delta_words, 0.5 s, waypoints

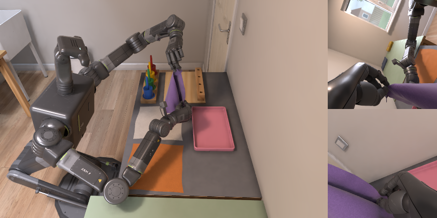R 68 741 866, 4 20 98, 100 -1 -4, 0, tips 15 43 125, 22 53 126, 4 49 126, -12 46 122, -28 49 109. L 42 558 899, 30 82 -49, 41 35 84, 0, tips 19 -49 121, 26 -59 126, 5 -45 121, -10 -43 56, -22 -41 51. Base. Camera 891, -2 67 74, 100 4 0

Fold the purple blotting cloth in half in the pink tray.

R left 1 up 13 near 23 tipnear 11 cw 1 tipright 1t504533482i497479490m501489494r500500500l500500500 L right 6 up 5 away 11 ccw 12 tipleft 4t500478487i494518492m500507496r500500500l500500500 B500500500
